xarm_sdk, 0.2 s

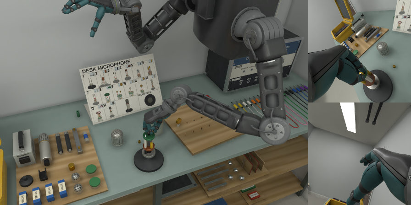R 582 -62 629, 76 31 -57, 61 -7 79, 96, tips 15 -12 123, 21 106 124, 4 106 125, -13 107 122. L 376 112 184, 0 -1 -100, -97 26 -1, 3, tips 15 -37 124, 23 -56 125, 6 -54 126, -10 -43 56. Base. Camera 734 885 1009, -33 -71 -62, -91 41 2
right.set_servo_cartesian([582.2, -62.3, 629.1, 126.0, -13.9, 101.9])
right.set_gripper_position(850)
right.move_thumb(15.0, -12.1, 123.1)
right.move_index(21.1, 105.7, 124.2)
right.move_middle(4.0, 106.3, 125.3)
right.move_ring(-12.5, 106.7, 121.6)
left.set_servo_cartesian([375.7, 112.2, 184.2, -179.7, -0.2, -105.0])
left.set_gripper_position(24)
left.move_thumb(15.1, -37.4, 124.4)
left.move_index(23.3, -56.0, 125.2)
left.move_middle(5.6, -54.2, 125.5)
left.move_ring(-9.9, -42.7, 55.7)
base.move(0.0, 0.0, 0.0)

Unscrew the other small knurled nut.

right.set_servo_cartesian([582.6, -62.3, 629.3, 125.9, -13.8, 101.9])
right.move_thumb(14.9, -12.0, 123.1)
left.set_servo_cartesian([377.6, 112.3, 184.0, -179.6, -0.1, -77.6])
left.set_gripper_position(0)
left.move_thumb(16.4, -49.5, 120.3)
left.move_index(22.4, -50.9, 123.4)
left.move_middle(5.5, -48.8, 122.9)
left.move_ring(-9.9, -42.3, 55.8)
base.move(-0.1, 0.0, 0.0)
